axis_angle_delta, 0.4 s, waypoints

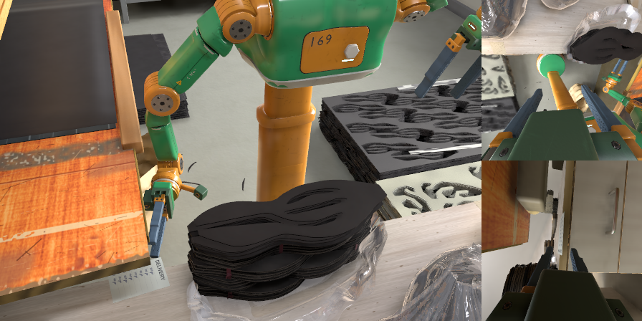R 242 -400 3, 95 -30 -11, -11 2 -99, 36. L 289 134 308, -19 -27 -95, 13 -96 24, 80. Camera 880 -396 725, -75 21 -63, 26 96 0

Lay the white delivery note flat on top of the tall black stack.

right position: 3.6 -1.1 0.0; rotation: 0.96 -0.12 -0.25 1.6
left position: 0.0 0.0 0.0
